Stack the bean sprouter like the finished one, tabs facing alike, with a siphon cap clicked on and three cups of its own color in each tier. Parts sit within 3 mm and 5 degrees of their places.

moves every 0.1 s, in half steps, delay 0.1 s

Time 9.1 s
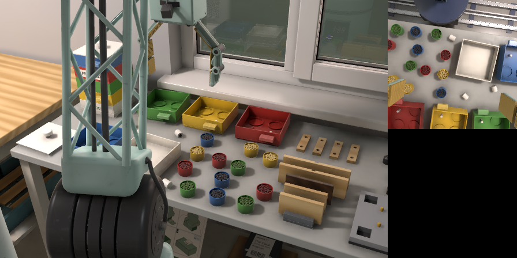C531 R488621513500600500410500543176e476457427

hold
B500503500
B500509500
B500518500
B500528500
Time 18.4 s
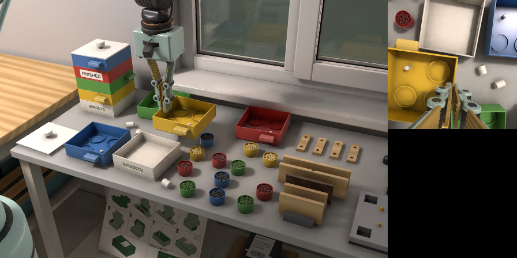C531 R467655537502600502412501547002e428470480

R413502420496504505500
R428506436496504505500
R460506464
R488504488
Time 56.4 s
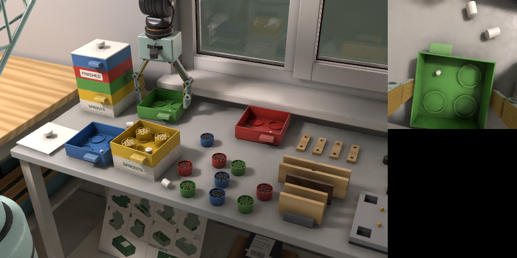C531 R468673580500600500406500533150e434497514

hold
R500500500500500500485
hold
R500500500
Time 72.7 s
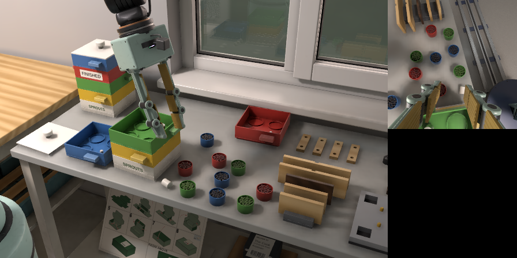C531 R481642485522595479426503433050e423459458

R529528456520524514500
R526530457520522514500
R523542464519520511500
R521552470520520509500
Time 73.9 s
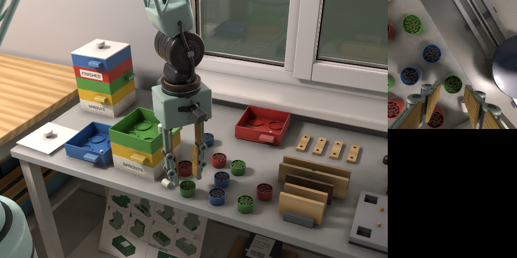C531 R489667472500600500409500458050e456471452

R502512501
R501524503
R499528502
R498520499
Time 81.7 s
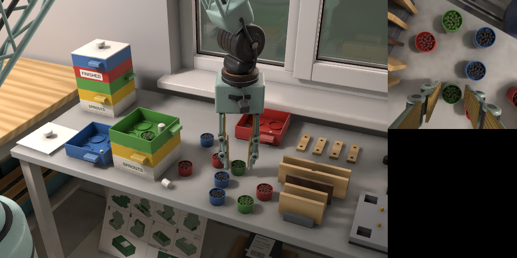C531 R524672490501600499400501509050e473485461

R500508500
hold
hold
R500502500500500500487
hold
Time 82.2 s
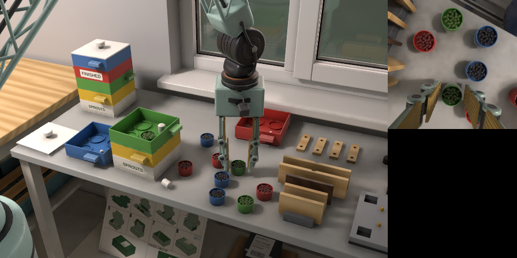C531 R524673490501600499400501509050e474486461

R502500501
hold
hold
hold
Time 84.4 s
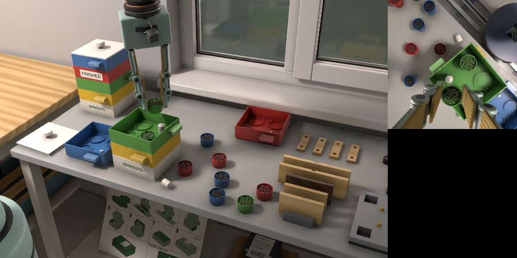C531 R463636514504600499403503476040e418458458

R459520516
hold
hold
hold
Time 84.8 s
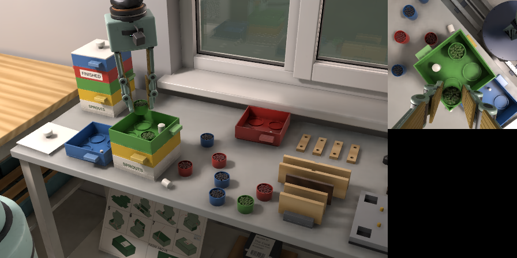C531 R458638516501600500403501474040e417458460

R500518500499498502500
R500536500499498502500
R502546501
R500540500501500503500
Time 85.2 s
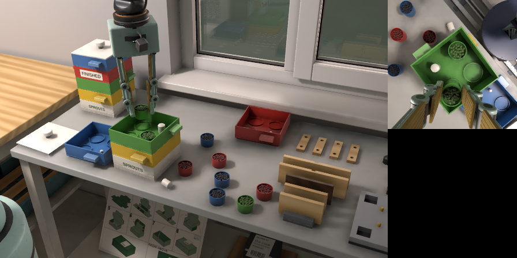C531 R458645516500600499404500473040e421461465

R500532500
R500524500
R500514500
R500508500
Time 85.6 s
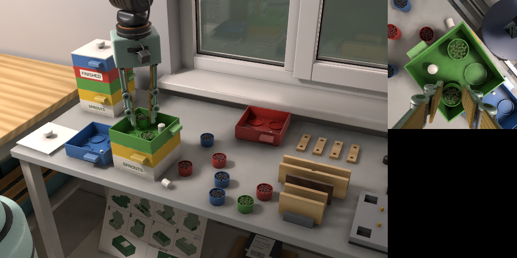C531 R458650516499600500404499473040e424463468

R498504499
hold
hold
hold
R500502500500500500510
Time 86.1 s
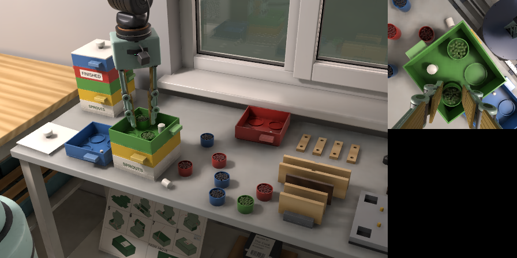C531 R458651516499600500404499473040e424464469

R500502500500500500506
hold
hold
hold
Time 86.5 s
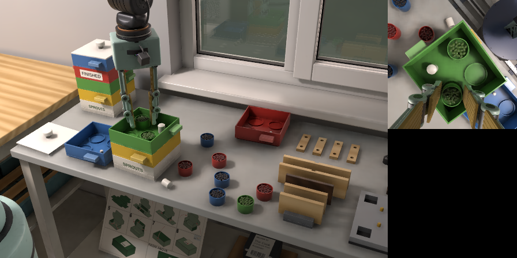C531 R458651516499600500404499473047e425464469

hold
R500468500
R507438494500502500500
R534436469500518500500
R567460445500536500503
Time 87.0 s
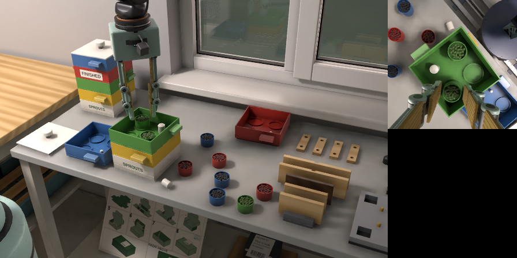C531 R461641513500600500402500478047e421459460

R587480426499548502500
R593492418498550499500
R596506417496550498500
R594512416496550498500
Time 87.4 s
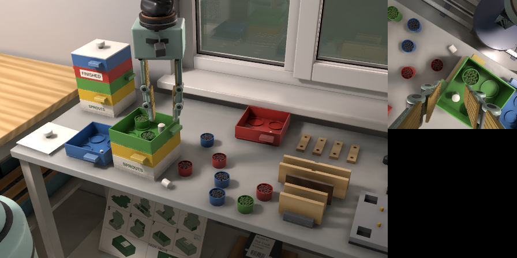C531 R480639497498600502401498514050e430459450

R596518417497550497500
R595524418495550496500
R592530419495550496500
R592536419495550496500
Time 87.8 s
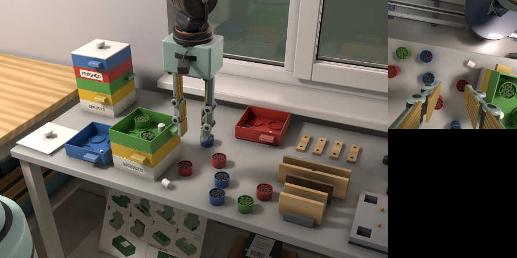C531 R500644480498600502413497549050e444462444

R590542420495550496500
R588550424495550496500
R585562427495550496500
R578570432495548496500
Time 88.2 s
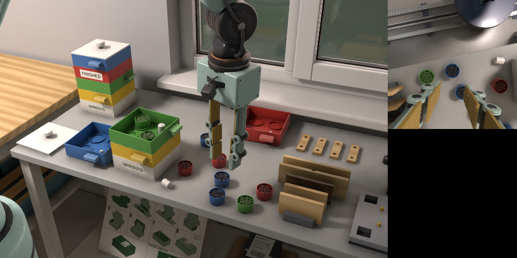C531 R519654463498600502436497577050e461470438

R559574448495544496500
R541568464495536496500
R520542481495520496500
R506516492
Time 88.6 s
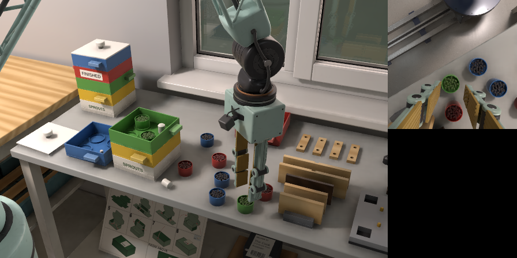C531 R528667455498600501458498591050e475479437

hold
hold
R501514503499500497500
R501524503
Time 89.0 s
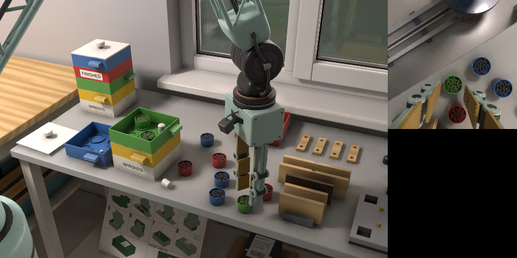C531 R528668455500600500458500591050e475480438

R502528501498500499500
R500520500
R500516500
R500510500
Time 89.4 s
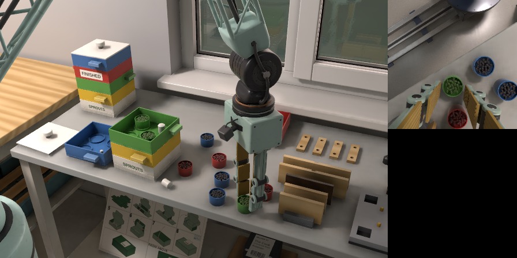C531 R528673455500600500458500591050e479483439

hold
hold
R500500500501500498487
hold
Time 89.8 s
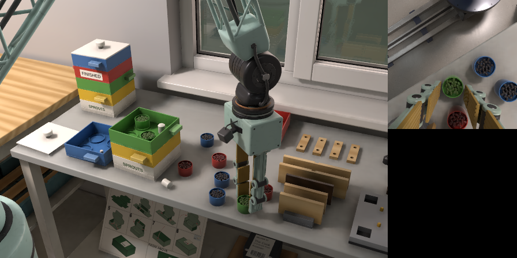C531 R528674455501600500458500591050e479483440

hold
hold
hold
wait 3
R500480500
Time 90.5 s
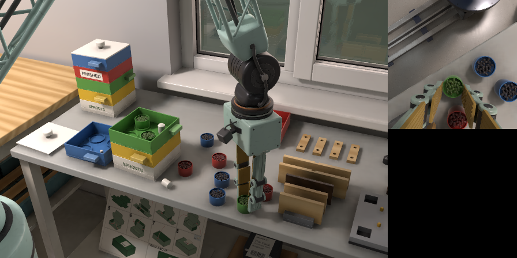C531 R528674455501600500458500591041e479483439

R497458503
R475434515499502502500
R453424531499504502500
R430420547499506502500
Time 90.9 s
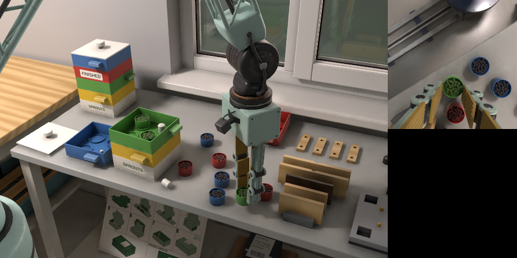C531 R525664457501600500459500591041e467474439

R416430554499506502500
R409440559501506503500
R404448559
R402456560502504505500
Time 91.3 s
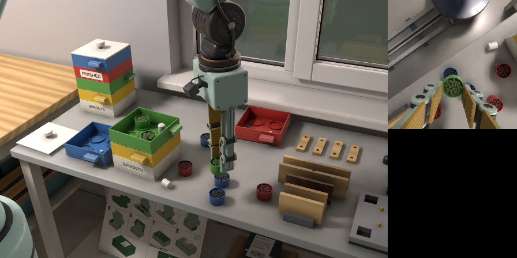C531 R507649469503600499463502593041e446463442

R400460564502506505500
R399464566502506505500
R397470565502506505500
R397476565504506506500
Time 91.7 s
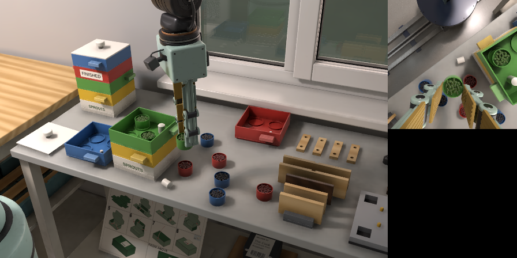C531 R486640482503600498467503594041e428457445

R396480567504506506500
R396486567504504506500
R396496567504504506500
R410510557503504508500
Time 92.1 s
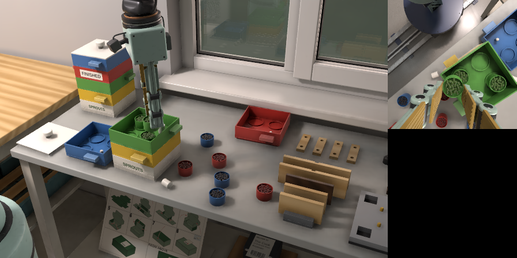C531 R464636496504600499471503596041e415454449

R429520544503504508500
R460516525
hold
R502502501503500503500
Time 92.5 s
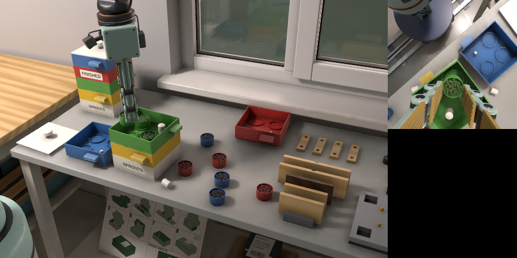C531 R452638504502600499473502596041e413455453

hold
hold
R500516500
R500534500
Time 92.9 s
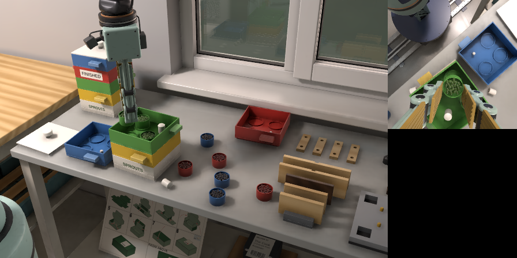C531 R452639504500600500473500596041e414455454

R500544500
R500540500
R500532500
R500524500
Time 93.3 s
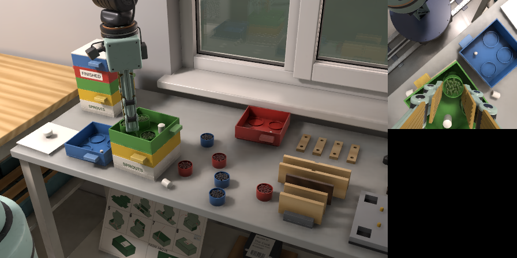C531 R452648504500600499473501596041e419459461

R498514499
R500510500
hold
hold
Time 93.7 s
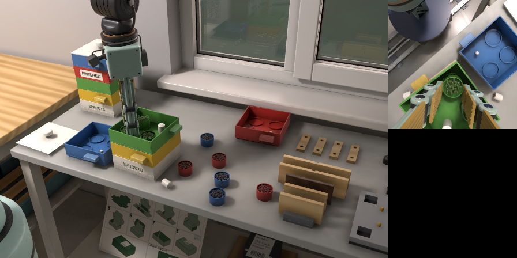C531 R452651504500600500473501596041e421460463

R500502500500500500510
R500502500500500500506
hold
hold
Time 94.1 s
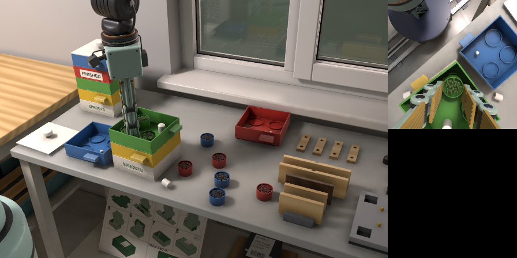C531 R452651504500600500473501596048e421460463

hold
hold
R500468500
R507438503500498500500
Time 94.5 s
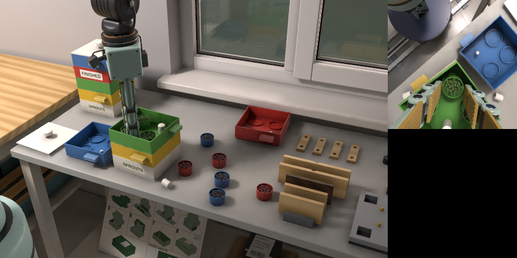C531 R452649504500600500473501596047e419459461

R543438516500488500500
R589466537500478500528
R617490547499470502500
R624502551498468499540
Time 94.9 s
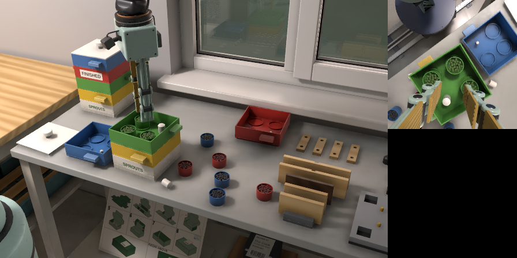C531 R467639510500600500460500591056e423459458

R628514553499468497540
R624520551502468496540
R624524551502468496540
R626528552502468496540
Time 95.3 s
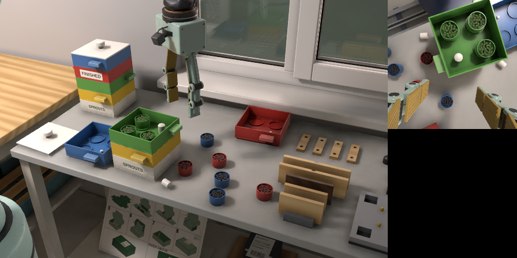C531 R494643521498600499439500579113e440469468

R625532549503468495537
R623536548503470495500
R620540549503470495500
R622546550503468495500
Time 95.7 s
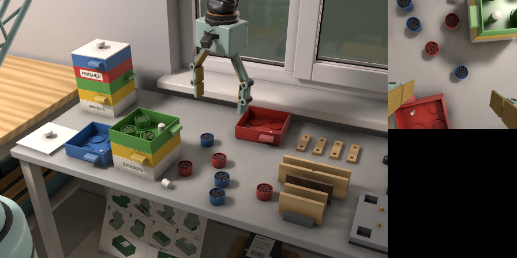C531 R520650532498600499422499563150e458483477

R619552548503468493500
R613556546503470493500
R596560540503472495500
R574558530503478495500
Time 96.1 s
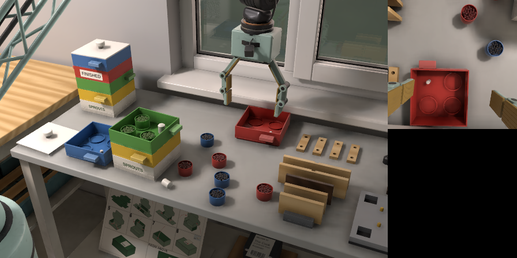C531 R543661541498600499410499544150e475501485

R541538517503488493500
hold
R500500500504498495500
hold
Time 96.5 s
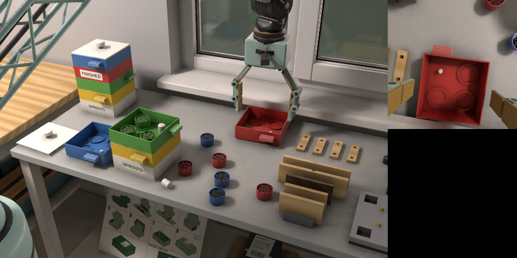C531 R548665544500600500408500538150e478505487

R500502500501500498500
hold
hold
R500516500
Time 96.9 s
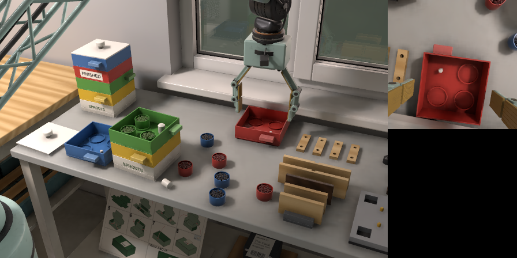C531 R548665544501600500408501538150e478505487

R500532500
R500536500
R498528499
R500518500
